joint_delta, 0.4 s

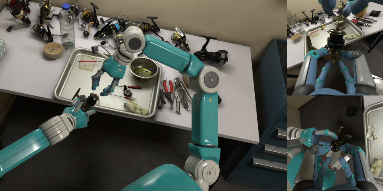R joints 146 61 -90 77 146 -84 153, 494 -92 259, 2 55 -84, -17 -82 -54, 34, tips 0 -24 123, 24 0 123, 0 23 123, -23 0 123. L joints 134 61 -82 115 -89 38 -18, 492 -30 173, 43 -72 -54, -56 -68 46, 28, tips 0 23 123, 25 0 123, 0 -19 122, -16 0 121. Torso joints 125. Camera -105 295 1097, 45 -46 -77, -58 -80 13

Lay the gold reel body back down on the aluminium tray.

R469558512459525464404500t500500500i500500500m500500500r500500500 L439465524445514409622485t501481491i472499485m508517491r508499497
